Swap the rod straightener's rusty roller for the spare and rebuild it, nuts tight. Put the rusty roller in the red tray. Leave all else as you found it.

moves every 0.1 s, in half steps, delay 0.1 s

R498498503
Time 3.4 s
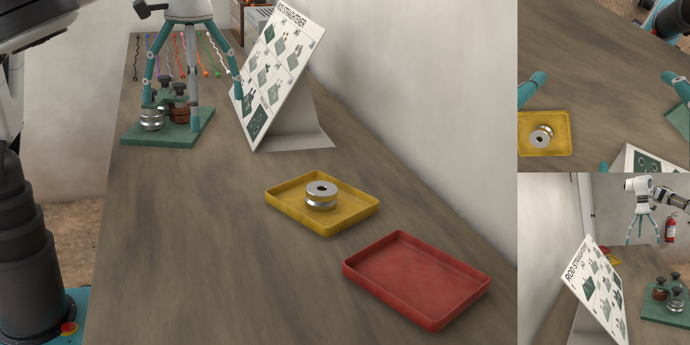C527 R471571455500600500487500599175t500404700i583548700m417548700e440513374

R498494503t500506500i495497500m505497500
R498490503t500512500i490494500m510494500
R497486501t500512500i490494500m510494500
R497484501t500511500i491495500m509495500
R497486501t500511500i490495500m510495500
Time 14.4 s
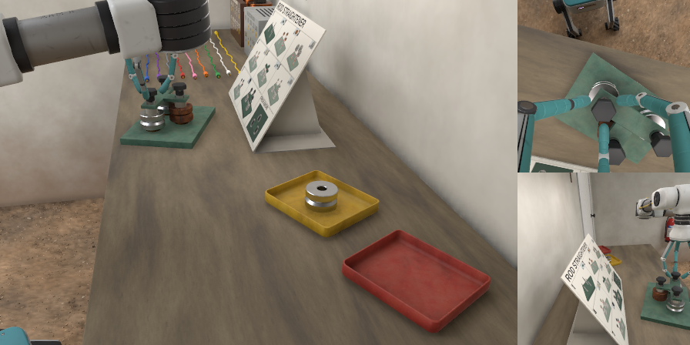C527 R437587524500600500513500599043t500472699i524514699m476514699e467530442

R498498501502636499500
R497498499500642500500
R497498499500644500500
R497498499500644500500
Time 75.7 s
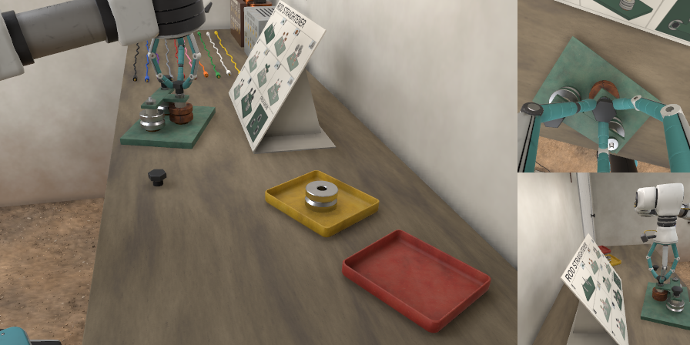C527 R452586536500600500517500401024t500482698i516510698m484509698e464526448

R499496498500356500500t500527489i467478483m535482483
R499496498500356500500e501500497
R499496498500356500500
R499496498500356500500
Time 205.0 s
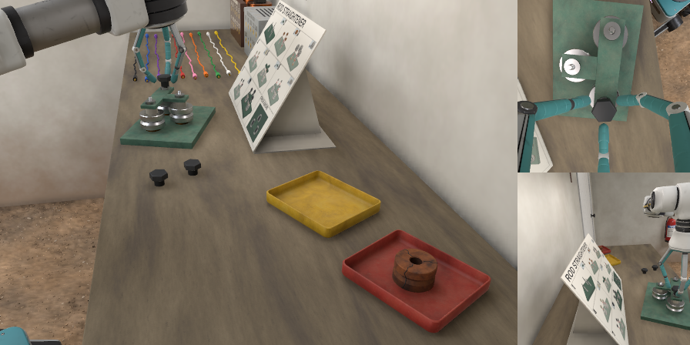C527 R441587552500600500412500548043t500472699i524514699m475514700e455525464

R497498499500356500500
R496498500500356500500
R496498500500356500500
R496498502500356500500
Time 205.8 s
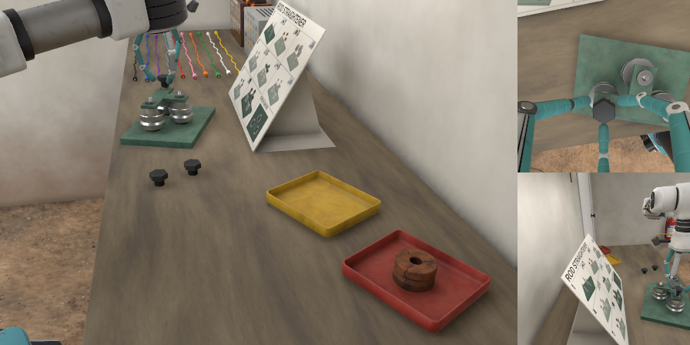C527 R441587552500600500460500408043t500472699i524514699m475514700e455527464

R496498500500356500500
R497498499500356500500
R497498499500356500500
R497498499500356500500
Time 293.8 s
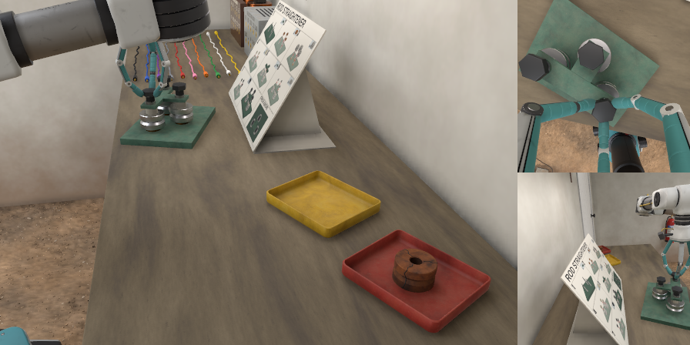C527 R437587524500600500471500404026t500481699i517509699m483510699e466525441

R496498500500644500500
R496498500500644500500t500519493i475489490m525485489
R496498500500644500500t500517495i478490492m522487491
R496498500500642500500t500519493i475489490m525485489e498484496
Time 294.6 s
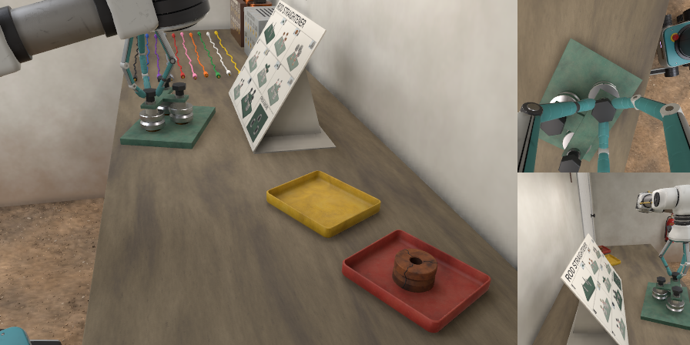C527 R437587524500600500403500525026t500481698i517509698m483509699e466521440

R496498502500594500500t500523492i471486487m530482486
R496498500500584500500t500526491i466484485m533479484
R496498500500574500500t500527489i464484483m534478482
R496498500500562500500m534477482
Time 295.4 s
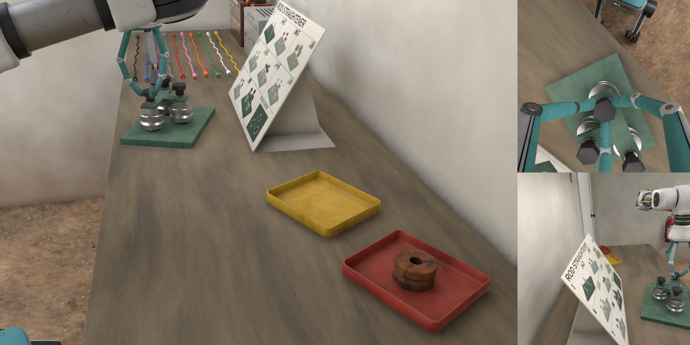C527 R437587524500600500457500590025t500482698i518507698m485512698e465518440

hold
Rt500529489i458486481m534472481
Rt500522492i469488487m527479487
R494498501500498500500t500508498i489496497m509492497
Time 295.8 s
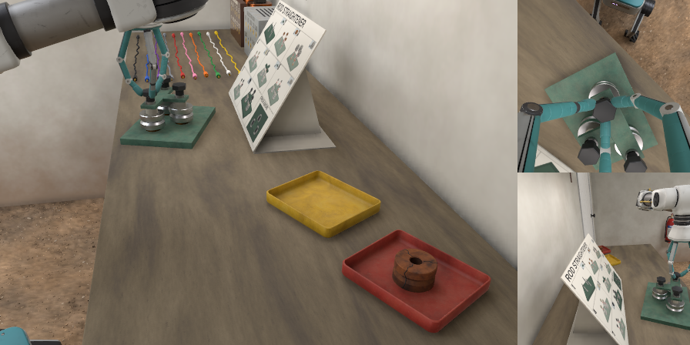C527 R437587524500600500459500591025t500482698i518508698m485511698e465518440

R494498501500494500500t500499500i501500500m500501500
R494498501500492500500t500499500i501501500m499501500
R496496500500492500500t500499500i501501500m499501500
R496486500t500499500i502501500m499501500
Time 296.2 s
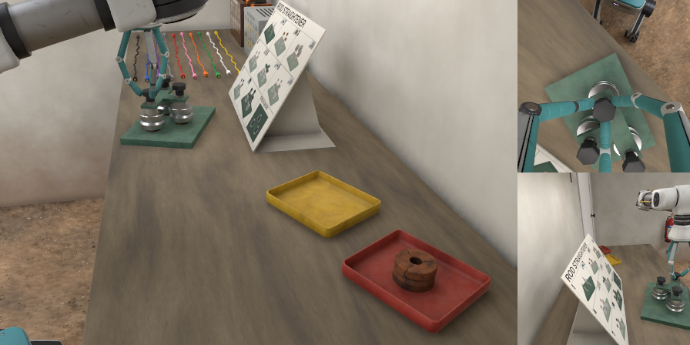C527 R437587524500600500456500590030t500478699i520508699m483513699e465518440

R497476499499496498500t500495500i505503500m494503500
R497464499499496498500t500490500i507506500m491504500e495480496
R497458495499492498500m492503500
R499444476500474500500t500496501i503504501
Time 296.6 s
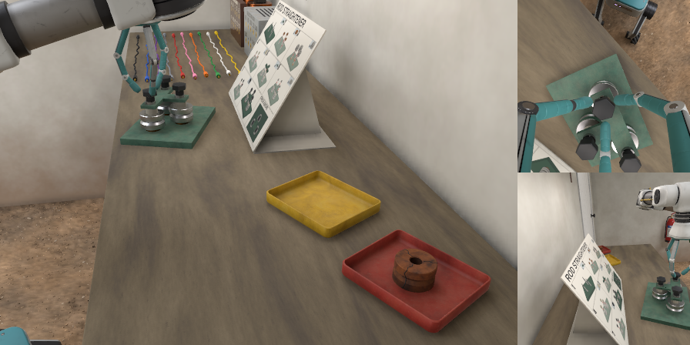C527 R437584524500600500454500589045t500471699i525513699m476516699e464515440

R498432454500454500500t500498501i503503501m496501501
R500418430500434500500t500493501i507505501m492503501
R499412420500424500500t500487500i511507500m488506500
R500420426500428500500t500487500i511507500m489506500
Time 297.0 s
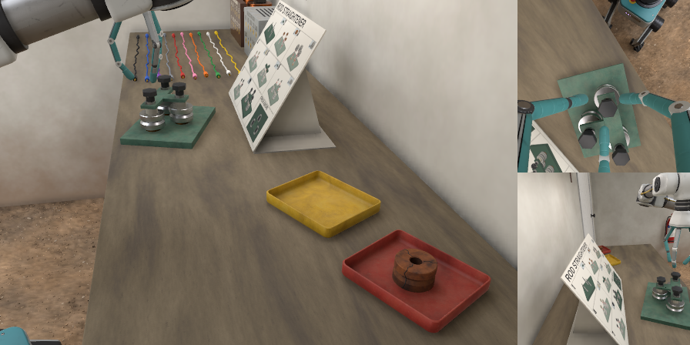C527 R437574518500600500436500577055t500466700i529516700m471517700e465513434

R499436442498442501500
R498462465497464499500i503502500
hold
hold
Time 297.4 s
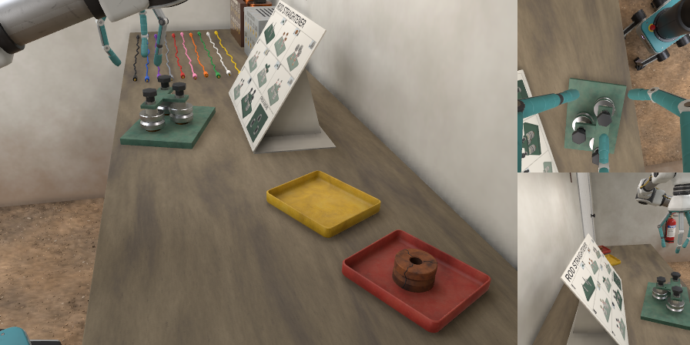C527 R438563507500600500412500548080t500454700i540523700m460523700e466510425

hold
hold
hold
hold
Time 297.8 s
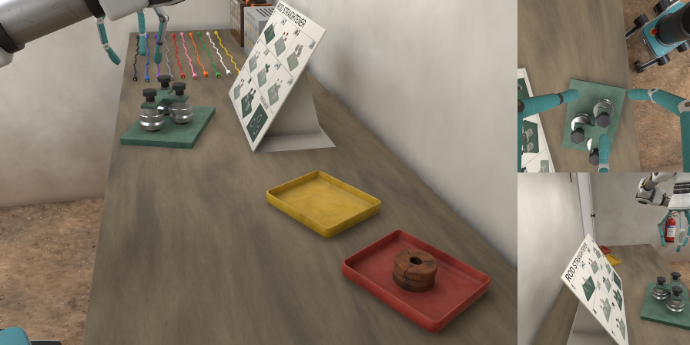C527 R437562507500600500412500547080t500454700i540523700m460523700e466510426

hold
hold
hold
hold
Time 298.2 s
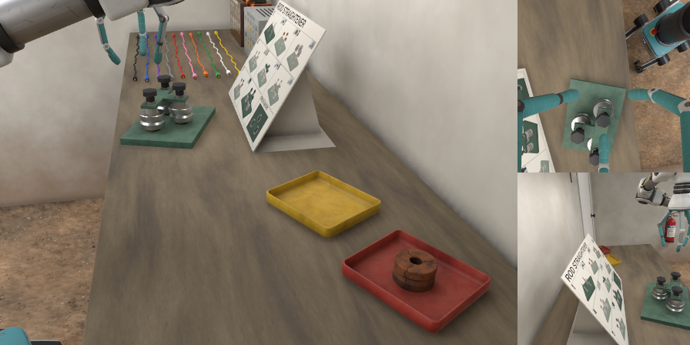C527 R437562507500600500412500547080t500454700i540523700m460523700e466510426

hold
hold
hold
hold
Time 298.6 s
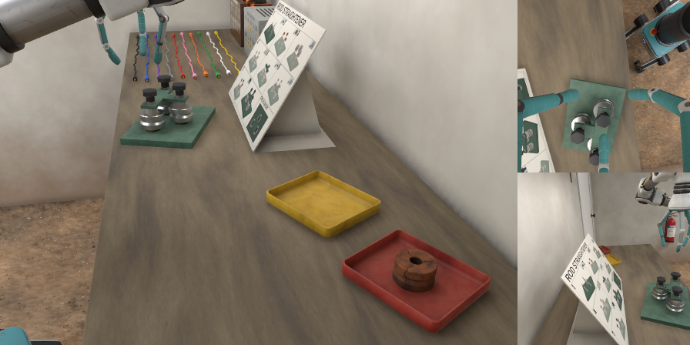C527 R437562507500600500412500547080t500454700i540523700m460523700e466510426

done
